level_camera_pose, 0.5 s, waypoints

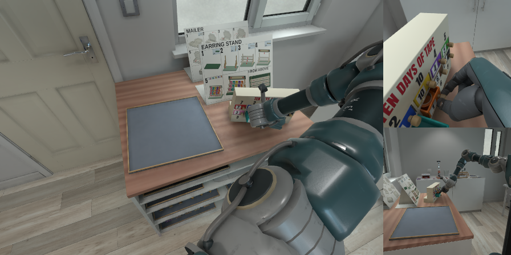R 339 535 543, 3 76 64, 100 0 -5, 0, tips 17 35 124, 16 55 126, 7 45 63, -10 43 56, -22 42 51. Base. Head -50 48. Camera 1421, 0 74 67, 100 0 0
R585634386503576564600500495000t500500500i500500500m500500500r500500500l500500500 B500500500 E500500

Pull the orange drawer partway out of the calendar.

R585634383503577564600500495000t501527488i506472486l501499501
